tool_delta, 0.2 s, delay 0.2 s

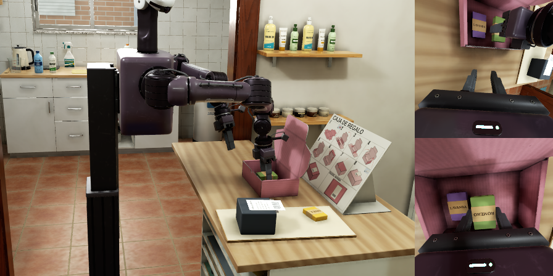R 259 655 1720, 15 99 3, 23 -1 -97, 49. L 116 565 1789, 26 89 -37, 17 -42 -89, 31. Base. Camera 1583, 1 29 96, 100 -4 0

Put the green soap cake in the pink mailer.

R494500531500500500496 L500500500 B500500500
